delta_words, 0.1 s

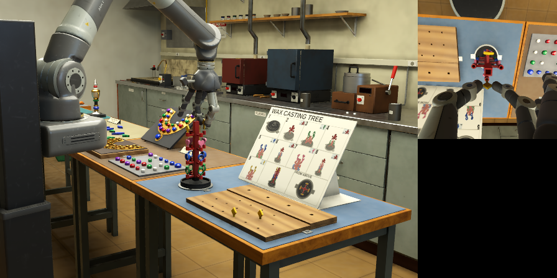R -14 256 1713, -2 100 2, -55 -3 83, 19, tips 0 -22 176, 30 116 164, 0 20 178, -30 116 164. Base. Camera 480, 0 19 98, 100 -1 0

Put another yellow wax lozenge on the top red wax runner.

R right 1 down 5 tipaway 1 close 15t500503499i500501499m500495498r500501499 B500500500
